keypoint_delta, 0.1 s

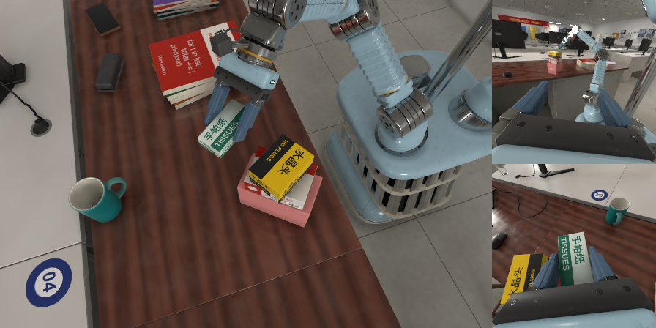R -64 474 310, -43 67 -60, -81 0 59, 55. L 751 474 321, -99 8 15, 16 12 98, 94. Camera 703, -5 90 44, 100 6 0

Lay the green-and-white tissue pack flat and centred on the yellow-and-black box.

R505497497495501502502501498 L500500500500500500500500500
